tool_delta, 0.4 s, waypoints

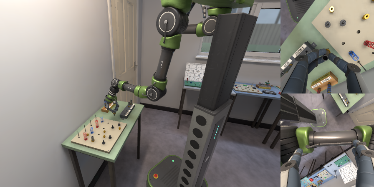R 400 -105 1110, 0 100 0, -63 0 78, 126, tips 0 -75 146, 12 74 147, -12 74 147. L -210 599 918, 10 99 4, -90 11 -43, 5, tips 0 10 145, 12 -11 146, -12 -12 146. Base. Camera 1537, 1 43 90, 100 -2 0

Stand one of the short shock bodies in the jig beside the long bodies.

R500500500500500500500 L433394519500499498495t500493497i500505498m500505498 B500500500
